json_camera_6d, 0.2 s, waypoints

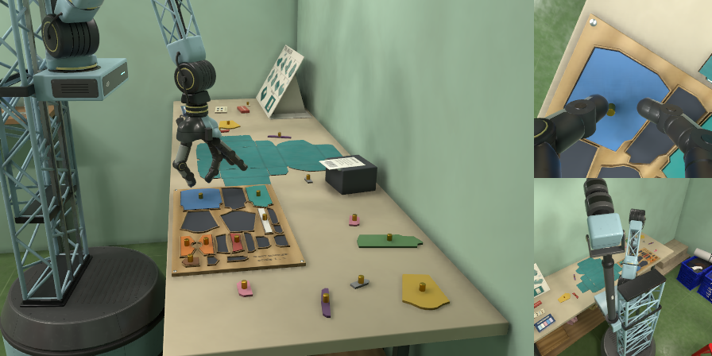R -185 -3 1474, 0 94 35, 81 -21 55, 29, tips 0 -27 176, 30 125 157, 0 25 178, -30 125 157. Base. Camera 582, 0 -93 -36
{"arm": {"position": [-0.185, -0.003, 1.474], "rotation": [-0.592, -0.282, 0.755, 0.806, -0.209, 0.554], "gripper": 0.029, "thumb": [0.000, -0.027, 0.176], "index": [0.030, 0.125, 0.157], "middle": [0.000, 0.025, 0.178], "ring": [-0.030, 0.125, 0.157]}, "base": [0.000, 0.000, 0.000]}

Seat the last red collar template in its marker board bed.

{"arm": {"position": [-0.186, -0.028, 1.538], "rotation": [-0.594, -0.288, 0.751, 0.805, -0.211, 0.555], "gripper": 0.029, "thumb": [0.000, -0.028, 0.176], "index": [0.030, 0.126, 0.156], "middle": [0.000, 0.025, 0.178], "ring": [-0.030, 0.125, 0.157]}, "base": [0.000, 0.000, 0.000]}
